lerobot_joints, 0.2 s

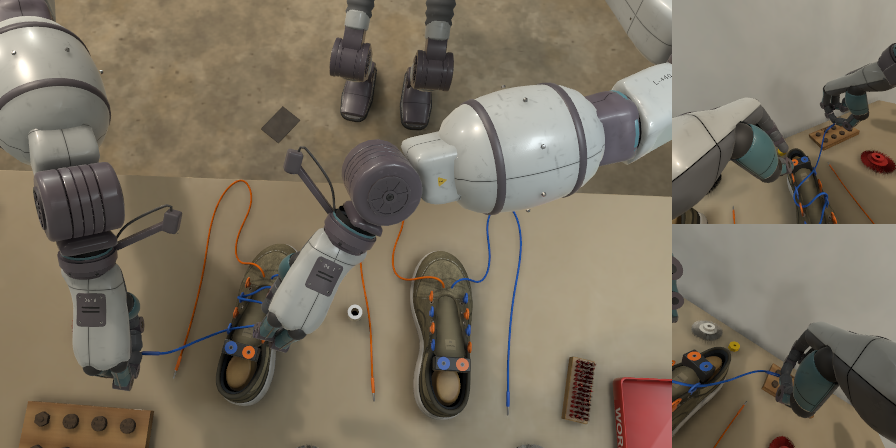R joints 141 49 -93 83 -109 56 -146, 976 -291 180, 21 0 -98, 97 12 21, 0, tips 25 48 133, 28 65 136, 8 56 79. L joints 143 28 -95 95 57 -50 85, 899 -113 210, 24 -44 -87, -95 6 -29, 3, tips 21 -41 153, 24 -75 155, 9 -54 93. Torso joints 247. Base. Camera 980 5 1023, -27 -6 -96, -16 99 -1
{"right_j1.pos": 140.9, "right_j2.pos": 48.7, "right_j3.pos": -93.2, "right_j4.pos": 83.3, "right_j5.pos": -108.9, "right_j6.pos": 55.6, "right_j7.pos": -145.8, "right_grip.pos": 0, "right_thumb_x.pos": 25.0, "right_thumb_y.pos": 48.2, "right_thumb_z.pos": 133.3, "right_index_x.pos": 28.3, "right_index_y.pos": 64.9, "right_index_z.pos": 136.3, "right_middle_x.pos": 8.4, "right_middle_y.pos": 55.6, "right_middle_z.pos": 78.7, "left_j1.pos": 142.7, "left_j2.pos": 27.5, "left_j3.pos": -94.9, "left_j4.pos": 94.7, "left_j5.pos": 57.2, "left_j6.pos": -49.8, "left_j7.pos": 85.5, "left_grip.pos": 3, "left_thumb_x.pos": 21.2, "left_thumb_y.pos": -41.1, "left_thumb_z.pos": 153.3, "left_index_x.pos": 23.7, "left_index_y.pos": -74.9, "left_index_z.pos": 155.1, "left_middle_x.pos": 8.7, "left_middle_y.pos": -54.3, "left_middle_z.pos": 92.5, "t1.pos": 247.1, "forward.pos": 0.0, "left.pos": 0.0, "turn_left.pos": 0.0}

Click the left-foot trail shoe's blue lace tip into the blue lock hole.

{"right_j1.pos": 140.6, "right_j2.pos": 49.9, "right_j3.pos": -91.4, "right_j4.pos": 82.9, "right_j5.pos": -103.4, "right_j6.pos": 56.8, "right_j7.pos": -144.9, "right_grip.pos": 0, "right_thumb_x.pos": 26.0, "right_thumb_y.pos": 53.2, "right_thumb_z.pos": 130.4, "right_index_x.pos": 28.9, "right_index_y.pos": 61.7, "right_index_z.pos": 135.0, "right_middle_x.pos": 8.4, "right_middle_y.pos": 55.7, "right_middle_z.pos": 78.7, "left_j1.pos": 143.8, "left_j2.pos": 26.4, "left_j3.pos": -94.3, "left_j4.pos": 92.1, "left_j5.pos": 64.5, "left_j6.pos": -48.8, "left_j7.pos": 81.7, "left_grip.pos": 3, "left_thumb_x.pos": 21.1, "left_thumb_y.pos": -41.2, "left_thumb_z.pos": 153.3, "left_index_x.pos": 23.7, "left_index_y.pos": -75.0, "left_index_z.pos": 155.1, "left_middle_x.pos": 8.7, "left_middle_y.pos": -54.3, "left_middle_z.pos": 92.6, "t1.pos": 245.6, "forward.pos": 0.0, "left.pos": 0.0, "turn_left.pos": 0.0}
